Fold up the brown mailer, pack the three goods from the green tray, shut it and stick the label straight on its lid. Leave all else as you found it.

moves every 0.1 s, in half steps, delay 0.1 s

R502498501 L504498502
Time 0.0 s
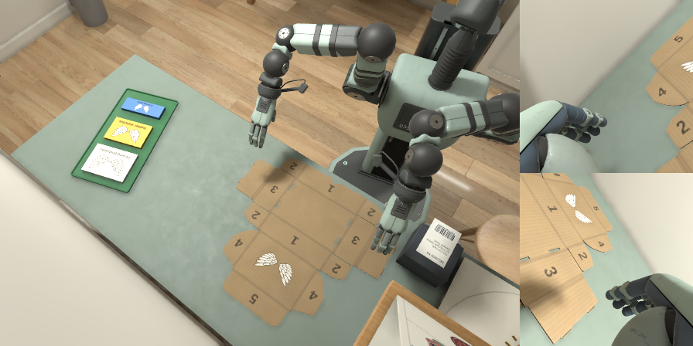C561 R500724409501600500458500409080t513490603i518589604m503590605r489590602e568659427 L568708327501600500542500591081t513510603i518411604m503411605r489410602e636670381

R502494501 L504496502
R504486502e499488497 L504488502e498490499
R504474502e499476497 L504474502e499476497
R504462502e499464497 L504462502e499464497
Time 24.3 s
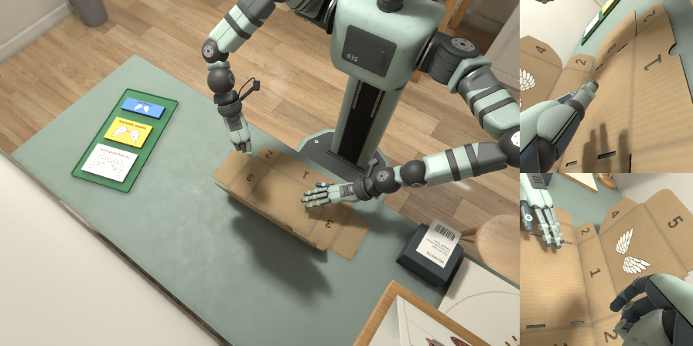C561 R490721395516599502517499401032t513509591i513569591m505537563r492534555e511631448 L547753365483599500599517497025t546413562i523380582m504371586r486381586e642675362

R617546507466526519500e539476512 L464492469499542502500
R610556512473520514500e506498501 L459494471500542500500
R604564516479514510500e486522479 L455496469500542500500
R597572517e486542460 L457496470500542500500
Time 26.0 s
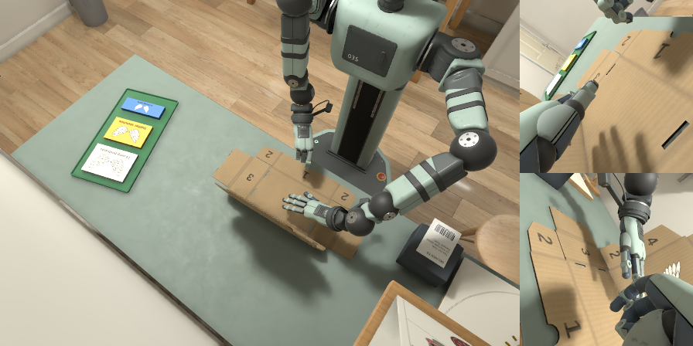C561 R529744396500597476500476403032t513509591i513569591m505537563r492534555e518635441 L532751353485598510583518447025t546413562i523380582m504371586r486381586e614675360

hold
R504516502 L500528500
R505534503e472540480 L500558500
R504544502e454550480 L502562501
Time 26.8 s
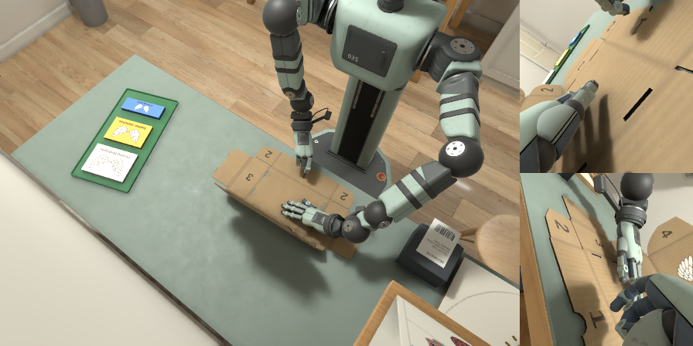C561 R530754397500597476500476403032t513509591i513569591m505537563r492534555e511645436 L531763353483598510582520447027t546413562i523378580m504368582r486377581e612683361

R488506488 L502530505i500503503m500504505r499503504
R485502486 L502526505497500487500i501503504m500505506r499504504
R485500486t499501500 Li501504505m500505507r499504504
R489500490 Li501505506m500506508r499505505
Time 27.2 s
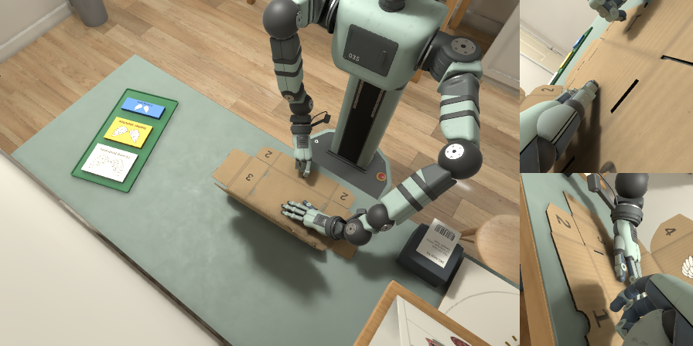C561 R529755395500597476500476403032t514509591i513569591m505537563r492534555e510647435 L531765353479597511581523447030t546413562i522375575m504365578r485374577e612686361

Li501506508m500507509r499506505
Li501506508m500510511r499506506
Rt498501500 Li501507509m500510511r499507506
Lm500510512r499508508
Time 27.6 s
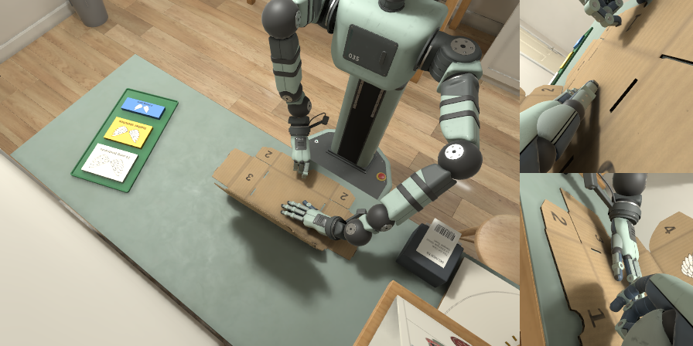C561 R528755394500597476500476403032t514509591i513569591m505537563r492534555e510647436 L531765353479597511581524447030t546413562i522375575m504366578r485375576e612687361

R496500496 Li501508510m500511513
R493502492 Li501509510m500512514r499507508
Rt497501499 Li501509511r499507508
R495502493 Li502510511r499507508
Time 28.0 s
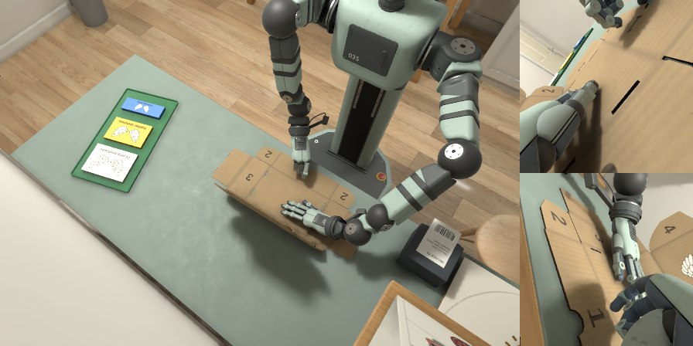C561 R528755394500597477500477403032t514508591i513569591m505537563r492534555e510647436 L531765353479597511581524447028t546413562i522376577m503367580r485376578e612687361

Li502511512m500512513r500507508
Rt496502499 Li502512512m500513514r500507508
Rt496502499 Lr500507508
R493498492t495502499 Li502512512m500514514r500507508
R493492492 Lm500514515
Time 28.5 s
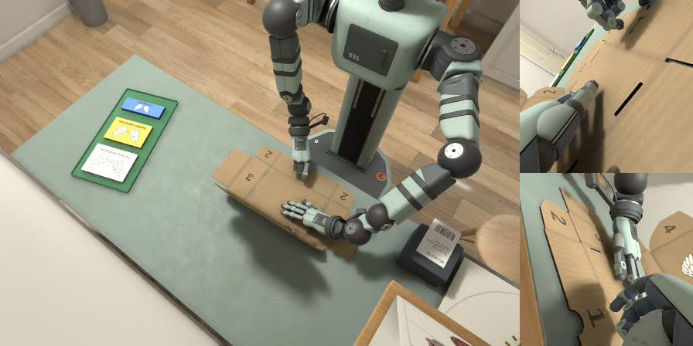C561 R528755394500597477500477403032t514508591i513569591m505537563r492534555e510647436 L531764353478597512581525447027t546413562i522378580m503369582r485378580e612687361

R491486491t495503499 Lm501515515r500507508
R492482489 Li502512512m501516516r499506507
R492480489 Lm501517516r500507508
R491476487t495505498
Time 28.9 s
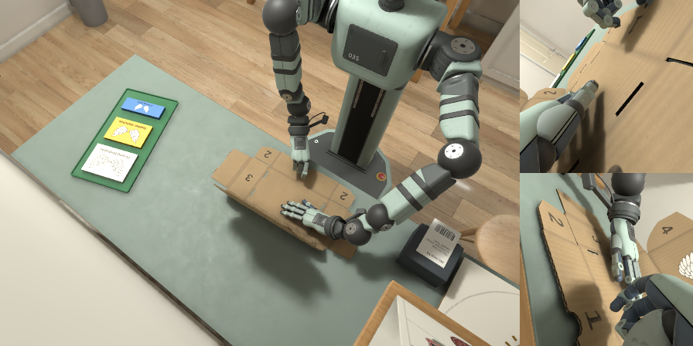C561 R527754393500597477500477403033t513507592i513569591m505537563r492534555e510645437 L531764353478597512581525447026t546413562i522379580m503369583r485378581e612687361

R488474483
R487472480500500500500t495506497 Li502511510
R486476479504498500500t497504498
R488480483511498501500t502498500 Lm501517515
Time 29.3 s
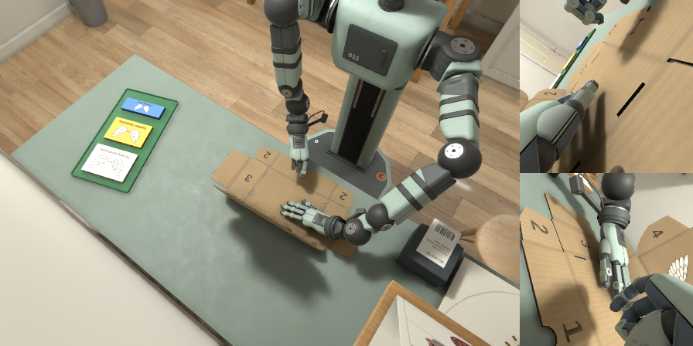C561 R526749391500597477500477403029t509511590i513569591m505537563r492534555e511641439 L530764353478597512581525447025t546413562i522379581m504370584r485378582e612687361

R488480483513500500500t504497501
R487482480515500501500t503497501
R485484477515500501500 Lm501517515r500506506
R482488473515502501500 Lm501518516
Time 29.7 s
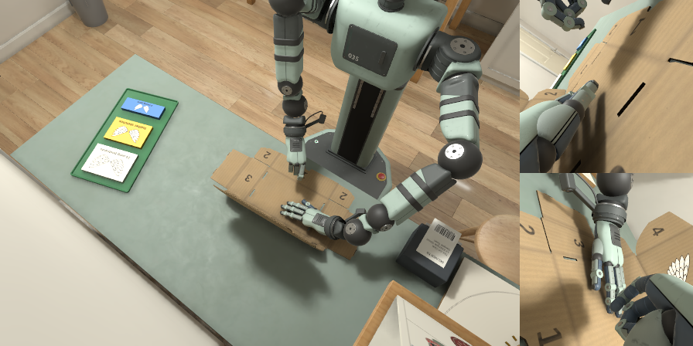C561 R523745387500599486500486401031t512510591i513569591m505537563r492534555e514635442 L530764353477597512581525447025t546413562i522380582m503370585r485379583e612687361

R483492471515500501500 Lr500506505
R481496471515500501500
R478502471515500501500 Lr500505505
R480508472515500501500 Lr500506506
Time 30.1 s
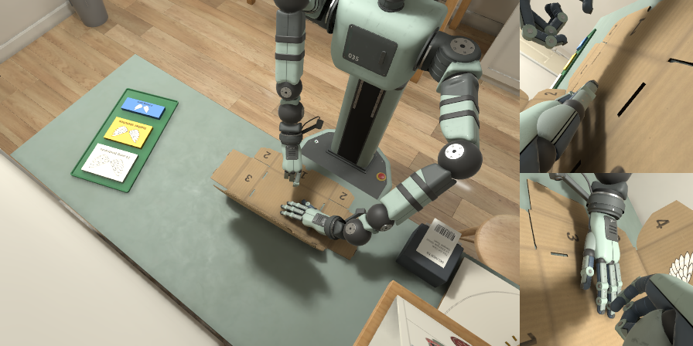C561 R519743381500600497500497400031t512509591i513569591m505537563r492534555e516634442 L530764353478597512581525447025t546413562i522380582m503370585r485379582e612687361

R483512471515500501500 Lm501519516
R485514472513500500500
R485516477513500500500 Lr500505505
R486518479513500500500 Lm501519516
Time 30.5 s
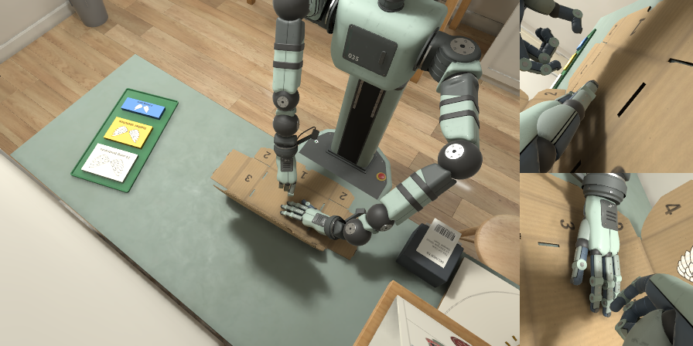C561 R516745376500600508500508400031t512509591i513569591m505537563r492534555e517639438 L530764353478597512581525447025t546413562i522380582m503371585r485379582e612687361

R488518483511500501500 L511534505
R490516488509500500500
R494510495 Lm501519517
Li502510509
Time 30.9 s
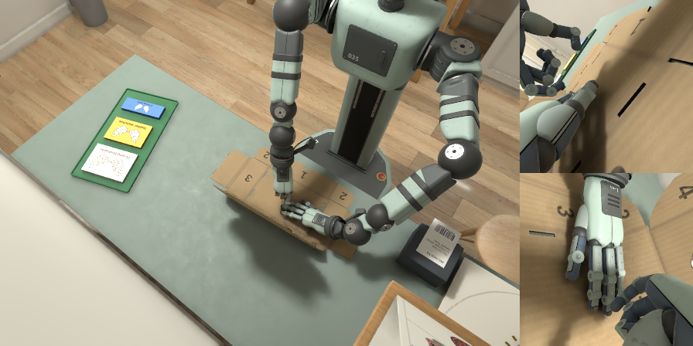C561 R513749372500599517500517401031t512509591i513569591m505537563r492534555e516644435 L530764353477597512581525447025t546413562i522380582m503371585r485379582e612686361

Lm501520517r500504505
Lm501519517
Li502509509
Lm501519516
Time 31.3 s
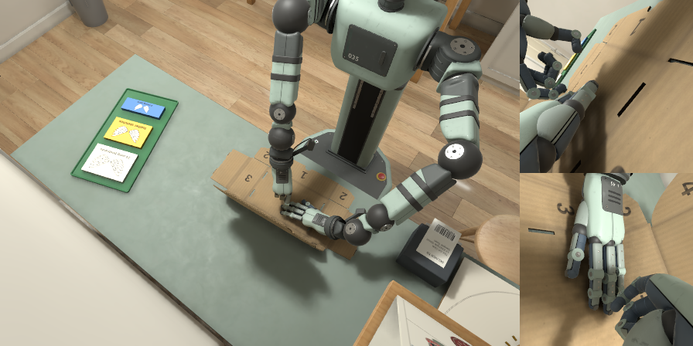C561 R513749372500599517500517401031t512509591i513569591m505537563r492534555e516644435 L530764353477597512581525447025t546413562i522380582m503370585r485379582e612687361

R498502499 Lm501519516
R497502496 Lr500504504
Lm501520517
Lm501521517
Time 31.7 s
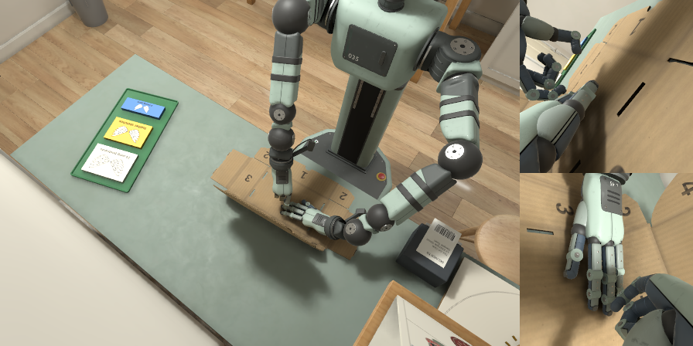C561 R513749372500599517500517401031t512509591i513569591m505537563r492534555e516644435 L530764353478597512581525447025t546413562i523379581m503370584r485378582e612687361

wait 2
R518478536480500499500 Lm501521517
R541456571461500498500 Lm501522518
R551446590452500498500 Li501510509m501522518
R552456588453500499500
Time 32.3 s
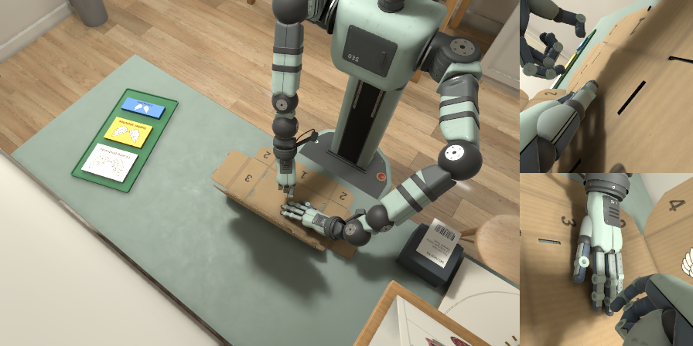C561 R517745378500600503500503400031t512509591i513569591m505537563r492534555e516637440 L530764353477597512581526447025t546413562i523379581m504370584r486378582e612686361

R549494582465500498500
R543530570480500499500 Lm502522518
R526530542492500498500
R509512513
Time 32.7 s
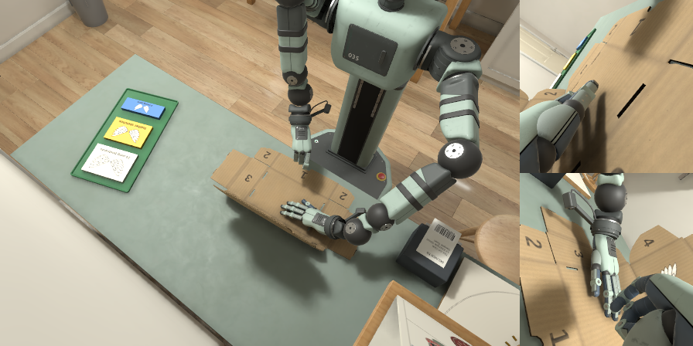C561 R528742395499597477500477403031t512509591i513569591m505537563r492534555e515633443 L530764353478597512581525447025t546413562i522380582m503371585r485379582e612687361

hold
Lm501523519
R498504499 Li502510509
R496522500
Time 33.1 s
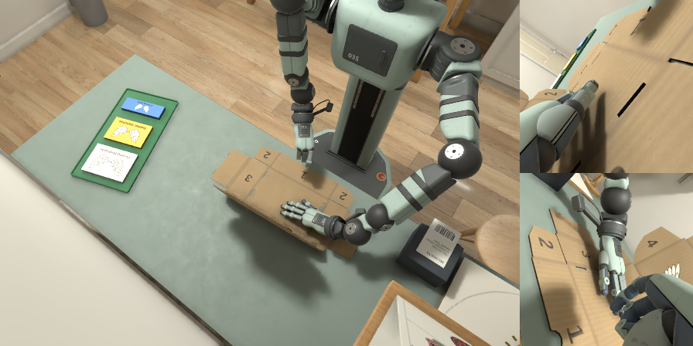C561 R530743396500597476500476403031t512509591i513569591m505537563r492534555e514635442 L530764353477597512581525447025t546413562i522380582m504371585r485379582e612687361

R494540499500498500500 Lr500503503
R492548498 Li502510510
R494546499500498500500
R496538500 Li501510510m502524519
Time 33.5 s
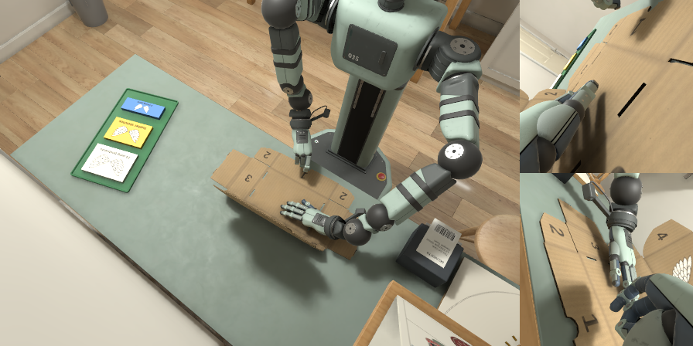C561 R529752396500597476501476403031t512509591i513569591m505537563r492534555e510642439 L530764353477597512581525447025t546413562i523380582m504371585r485379582e612687361

R496526498 Li501509509
R495514493
R492508489 Lr500502503
R488508483
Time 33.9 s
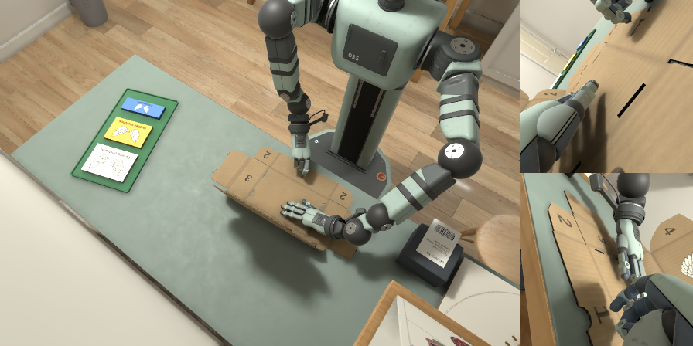C561 R528755396500597476502476403032t513509591i513569591m505537563r492534555e508648436 L530764353478597512581525447025t546413562i522380582m503371585r485379582e612687361

R486506479 Li502509508
Lr501502502
Lm502525519r501502503
hold
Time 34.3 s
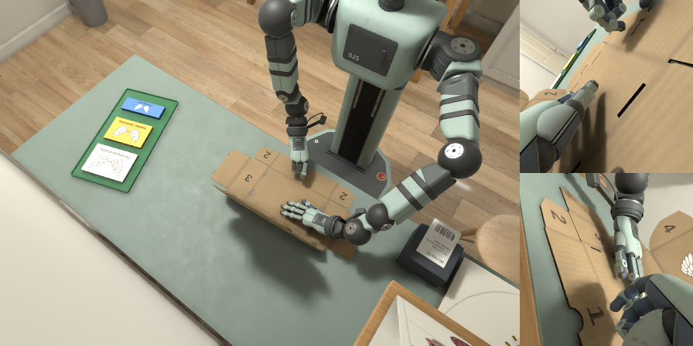C561 R526755394500597477501477403032t514509591i513569591m505537563r492534555e508647436 L530764353478597512581525447025t546413562i522380582m503371585r485378582e612687361

Lr500502502
R496506494t497501500
R495504493 Li502508508
R492504489
hold
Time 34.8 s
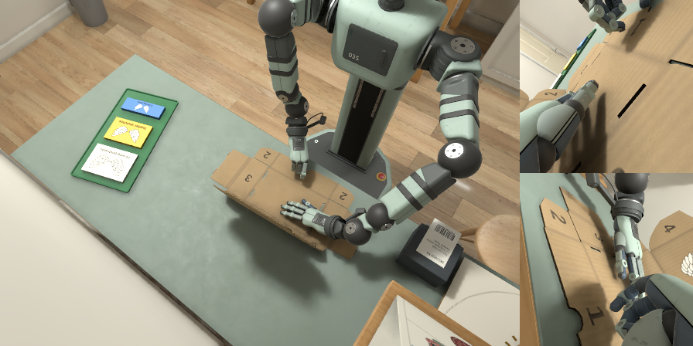C561 R526755394500597477501477403032t514508591i513569591m505537563r492534555e508647437 L530764353478597512581525447025t546413562i522380582m503371585r485379582e612687361

R494504490t496502500 Lr501502502
Rt495503499
Rt494503499
Li503507508
R494500490t494504499
R492494489t494504499 Li503507507
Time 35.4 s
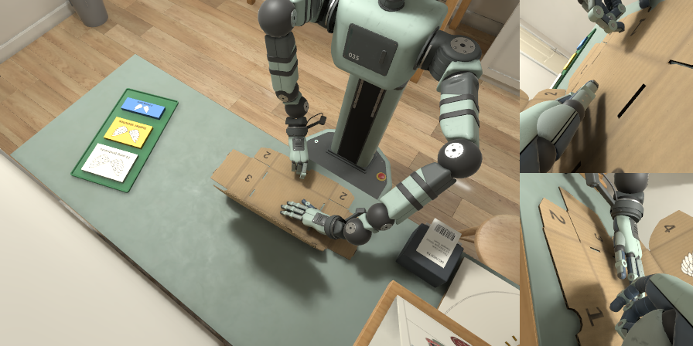C561 R526755393500597477501477403033t514508591i513569591m505537563r492534555e508647437 L530764353478597512581525448025t546413562i522380582m503371585r485379582e612687361

R490488488 Lm503525520
R488484488t493505498 Li502511510r500502502
R489480486 Li502507506m502525519
R490476484t493506497
